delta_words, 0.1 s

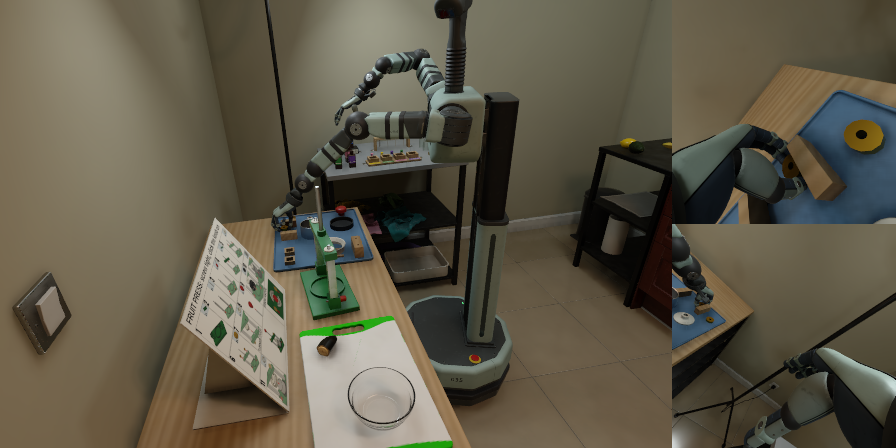R 27 371 1705, -8 99 -9, -100 -8 0, 81, tips 13 -10 103, 18 89 104, 3 90 105, -11 90 102. L -250 670 1329, 0 100 1, 99 0 14, 26, tips 12 -18 105, 20 -57 106, 5 -57 105, -8 -34 55. Base. Camera 1529, -3 45 89, 100 7 0

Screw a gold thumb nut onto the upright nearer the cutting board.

R right 0 tipaway 0 L right 0 close 3t500500499i500501500m500505500r500500500 B500500500
